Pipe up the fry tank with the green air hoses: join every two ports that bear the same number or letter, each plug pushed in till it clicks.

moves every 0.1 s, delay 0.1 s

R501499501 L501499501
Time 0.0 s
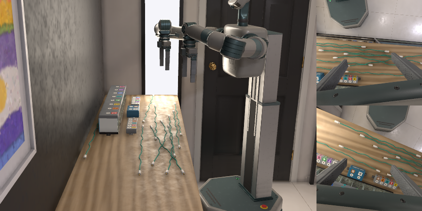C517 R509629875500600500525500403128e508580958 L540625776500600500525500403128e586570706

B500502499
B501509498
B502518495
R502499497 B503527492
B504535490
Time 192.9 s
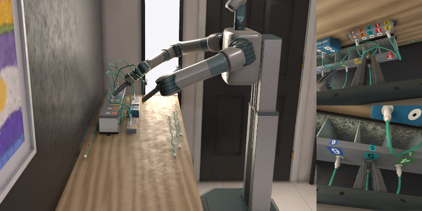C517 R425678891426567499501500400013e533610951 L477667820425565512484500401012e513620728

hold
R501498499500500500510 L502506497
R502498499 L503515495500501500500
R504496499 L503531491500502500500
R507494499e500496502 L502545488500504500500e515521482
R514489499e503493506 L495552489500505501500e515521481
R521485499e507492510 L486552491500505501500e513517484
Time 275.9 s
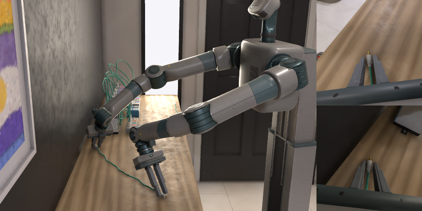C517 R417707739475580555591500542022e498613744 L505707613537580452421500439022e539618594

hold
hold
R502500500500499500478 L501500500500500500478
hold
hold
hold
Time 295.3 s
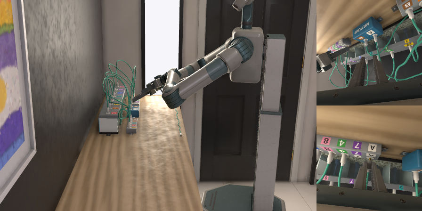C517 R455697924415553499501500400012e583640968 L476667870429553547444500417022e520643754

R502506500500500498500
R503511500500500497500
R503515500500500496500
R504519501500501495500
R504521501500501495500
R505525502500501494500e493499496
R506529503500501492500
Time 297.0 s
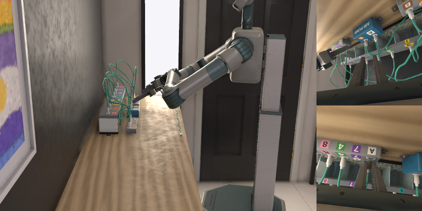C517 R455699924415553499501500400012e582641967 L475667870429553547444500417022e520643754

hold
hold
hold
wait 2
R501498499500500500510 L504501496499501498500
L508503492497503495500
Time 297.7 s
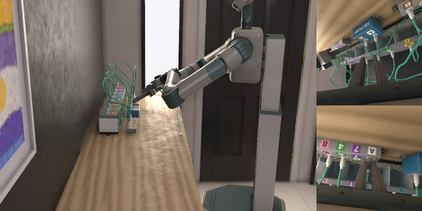C517 R455699924415553499501500400012e583641967 L476667870429553547444500417022e520643754

R504496499 L515506484494506491500
R508495499 L521510477491509488500
R514491499 L526512472488511485500e492473474
R519487498500498498500 L529513469486512484500e491469475
R522483498500495495500 L531513468485513484500e491468477
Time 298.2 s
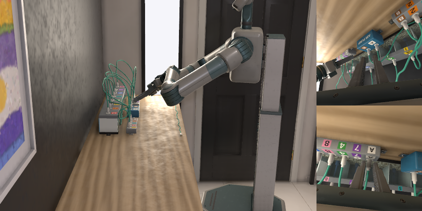C517 R457697924415553499501500400022e584640969 L481670864440565548437500422022e519637747

R523480498501492491500 L531513466484513484500e492470480
R522479497501488487500 L531513466484513484500e493472483
R521477496502485484500 L531513465483513484500e493474487
R521476497503483482500 L531513465483513485500e493475491
R521475497503482481500 L531512465482513486500e493479495
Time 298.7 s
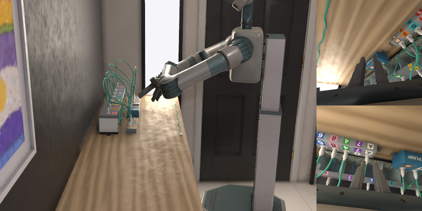C517 R466689923425565489515501401022e585626977 L495676849467586539423500436022e516626739

R521475497504482481500 L531512464481513487500
R521475497505482481500 L530511463481512487500
R522476498506482482500 L529511463480512488500
R523478498507482482500 L529511462480513488500
R527485497508482482500 L529510463480513490500
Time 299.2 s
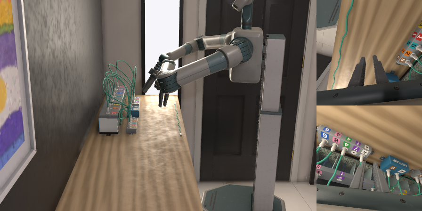C517 R474680922447582479539501408022e579603982 L507681835489598518413500450022e514618737

R531493498509482482500 L529510462480513490500
R534501499510482483500e485481492 L528509462479513491500
R536506499510482484500 L528509462478512492500
R536508500511482485500 L527508462478512493500
R537510501512483485500 L527509463478513493500e491491520
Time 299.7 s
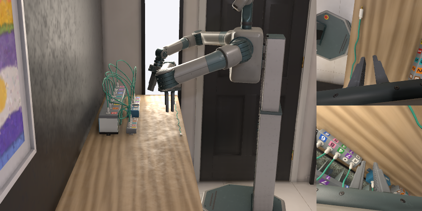C517 R485679922471594480559501419022e574593980 L517685821502600494406500466022e511616741

R537510502513483485500 L524510464478513494500e488482525
R536509502514483486500 L522512466478513495500e485474532
R536508503514483487500 L520515468478512496500e485475539
R536508503515482488500 L518518470478512497500e488485543
R535508504515482489500 L517518472478512498500e491493546
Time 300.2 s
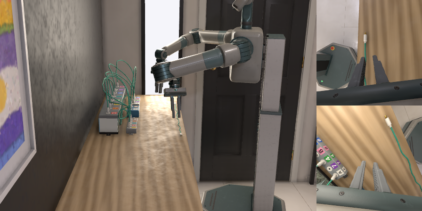C517 R501683923495600495578501438022e569590976 L527691806506591460401500485022e507609751

R534508504516482489500 L515518475479512498500e493497546
R534508504517483490500 L511513480483510499500e496501538
R534508504517483491500 L508510485488507499500e498502527
R532508504518483492500 Le500503514
R529509504518483493500 L503502495
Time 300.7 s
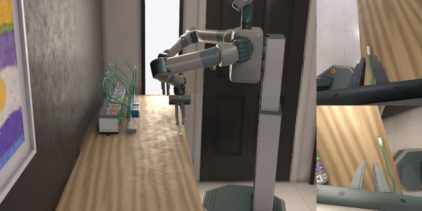C517 R514687925507598518591501459022e563587971 L532697798501579438400500499022e504608767

R526511504518483493500
R523513505518483494500
R522514505518483495500
R521515504519482496500
R520515504519483497500
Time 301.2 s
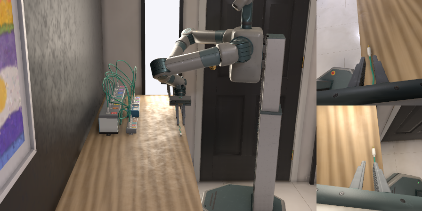C517 R524692928507590544598500482022e556589963 L532697797501578437400501499022e504608769

R518514503518484498500
R514510503514487499500
R510507502510490500500
hold
R504501500
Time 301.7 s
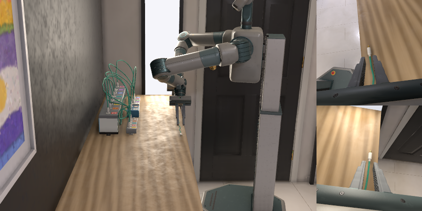C517 R530697929499578562600500502022e549594954 L532697797501578437400501499022e504608769

hold
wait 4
R501500501 L501500500
L501501500
hold
hold
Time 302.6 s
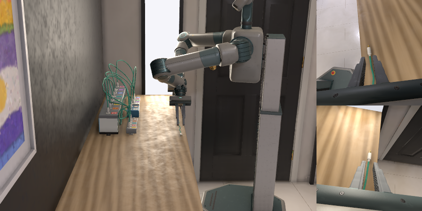C517 R531698929498578563600500503022e548595953 L533698797501578437400501499022e504608769

hold
R501503507502500500500 L501503492497500501500
R500507515505500500500 L500508484495500501500
R500514525508500500500 L500514474492500501500
R499518530509500500500 L499518469491499500500
R500519527507499500500 L500519473493499500500
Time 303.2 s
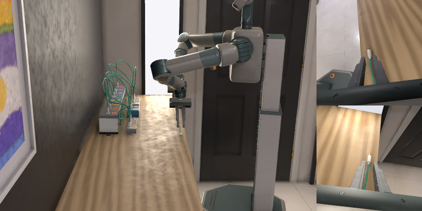C517 R530699932498576565600500503022e548596953 L533699795501576435400500499022e504610768

R500518519e504518501 L501518481
R500514510502500501500e506518504 L501515489
R501511505e507518505 L501511494
hold
L501503499
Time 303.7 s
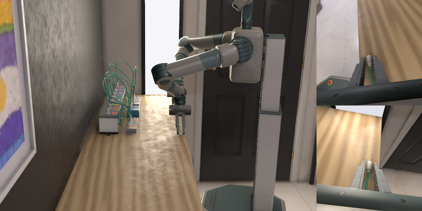C517 R530707941498571571600500503022e550603954 L532707786501571429400500498022e506615766

hold
hold
R501500500500500500478 L501501500500500500478
hold
hold
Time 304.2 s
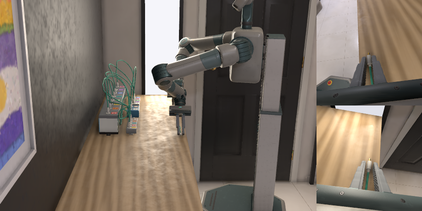C517 R530708941498571571600500503022e551604955 L532707786501571429400500498016e506615766

hold
hold
hold
hold
R500496499499499500500 L501497500501500500500
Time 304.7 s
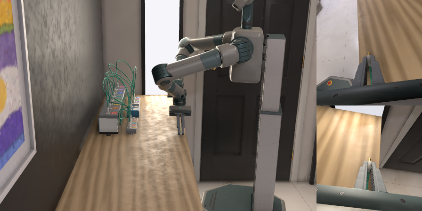C517 R530708941498571571600500503011e551605955 L532707786501570429400500498010e506616766

R500491497497499500500 L501491502503500500500
R500480496491500500500 L501481503510500500500
R501470494484500500500 L501470505517500500500
R502461494478500500500 L501461505522500500500
R502456493475500499500 L501456506524500500500
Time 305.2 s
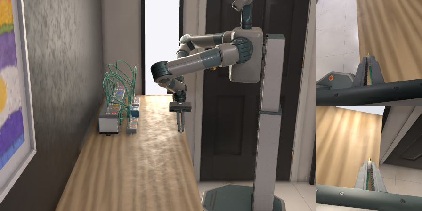C517 R530702940498578563600500504011e554599960 L532702787501578438400500499010e505611761

R501458493476500499500 L501458506523500500500
R500463492478500499500 L501463507521500500500e510466449
R500467492480500500500 L500468507519500500500e512472453
R500470492482500500500 L500471506518500500500e514474457
R501476494486500500500 L501476505514500500500e513483463
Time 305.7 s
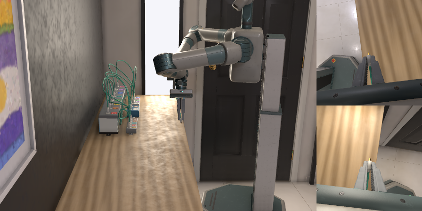C517 R530686937499594535600500504011e570585977 L532686790500594465400500499010e508596739

R502482495490500500500 L501482504511500500500e511488473
R501489497494500500500 L501490502
hold
L501498500
hold
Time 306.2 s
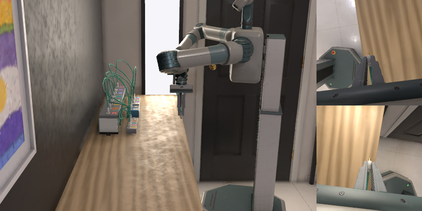C517 R530681936499597524600500504011e578581982 L532681791500597476400500499010e512591728

hold
hold
B501500496
B502499484
B505497467
B507496451
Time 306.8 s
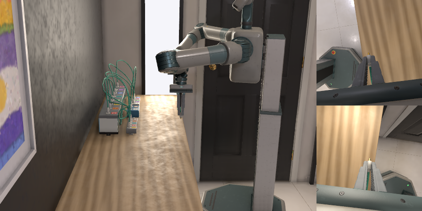C517 R532680938499597524600500502011e580581984 L531681793500597476400500501010e510591731

B509495441
B510495435
B510495434
B509495437
B507496447
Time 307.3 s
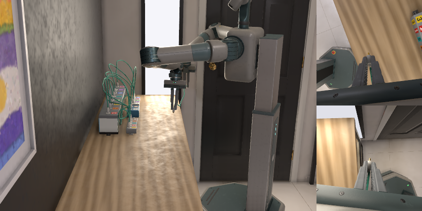C517 R554681963505597523598500480011e611581997 L522681821495597476402500522010e488591765

B505497461
B503498477
hold
hold
hold
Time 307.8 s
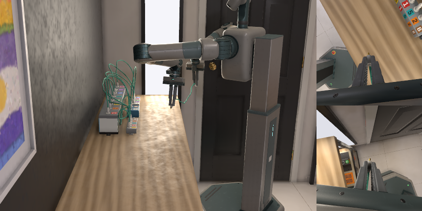C517 R569681975507597523595500468011e630581999 L520681838492597477406500534010e479591787

hold
hold
hold
hold
R500499499
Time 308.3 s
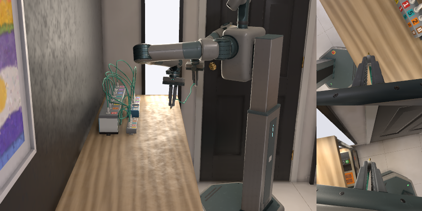C517 R569681974508597523595500468011e630581999 L520681838492597477406500534010e479591786

R495499496498502501500 L499498502502498500500
R487500493496504502500 L497497506504495499500
R474502487493507503500 L493495513507490498500
R463503482490510504500 L489494519510485497500
R453504477487513506500 L486493525512482497500
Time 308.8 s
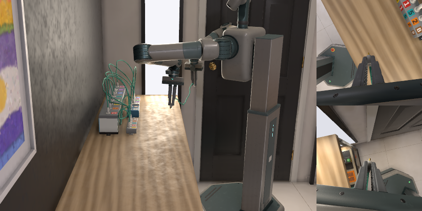C517 R565681972507598519594500465011e628582999 L519680840494598480405500530010e479591784

R447504475485515508500 L485492528514480497500
R443504473485516509500e473513492 L484491529515479498500
R442503474485516510500 L484490529516479499500
R441503474486516511500 L483490529516479500500
R441503474486516512500 L482490529515479501500
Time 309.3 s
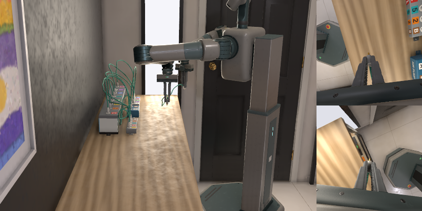C517 R544683963500600499585500447011e617587997 L513677850500600498400500503010e481591776

R441503474486516512500 L481491530515479502500
R441503475487516513500 L481492530515479503500e502504494
R441503476488516513500 L481493530515479504500e501504496
R440502476488516514500 L480494530515479505500
R440502477489517514500e478522487 L479494529515479505500
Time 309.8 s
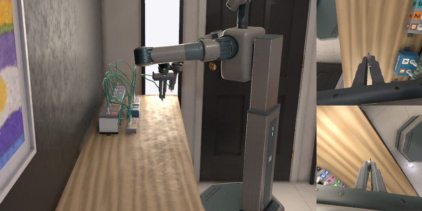C517 R520685952482597482571500429011e609595993 L505674863495598518404500473010e482592771

R440502477489517515500e477521486 L479494529514479506500
R440501477490516515500 L479493529514479507500
R440502478491516516500 L479493529513479508500
R440503479492516516500 L478493529513479509500
R441504481492516517500 L478493528512479509500
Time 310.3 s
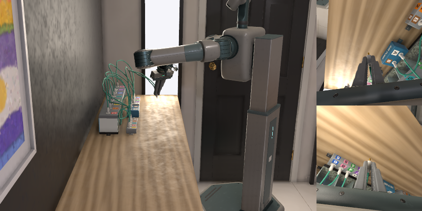C517 R495686943460588475553500415011e600603988 L495672874479592533416500446010e481596773

R443508484493516516500 L478493527512479510500
R444511486494515516500 L478493527511479511500
R447514489496513514500 L478492526511479512500e499517536
R451515491497511512500e474528470 L478492526510479512500
R456512493498507508500e472519470 L479492525509479512500
